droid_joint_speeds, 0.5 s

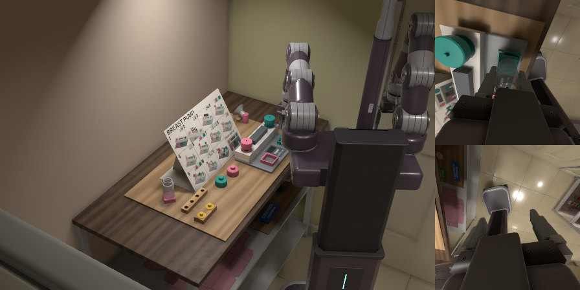R joints 3 14 0 148 0 18 -3, 289 -199 1140, 0 0 -100, 0 -100 0, 94. L joints -1 67 -1 87 0 27 -28, 525 184 961, 1 0 -100, -47 -88 0, 47. Torso joints 888. Base. Camera -1429 407 2250, 81 4 -58, 5 -100 0

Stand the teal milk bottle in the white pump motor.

[0.00, 0.00, 0.00, 0.00, 0.00, 0.00, 0.00, 0.00, 0.00, 0.06, 0.01, -0.04, 0.00, -0.02, 0.00, 0.54, 0.000, 0.000, 0.000, 0.000]
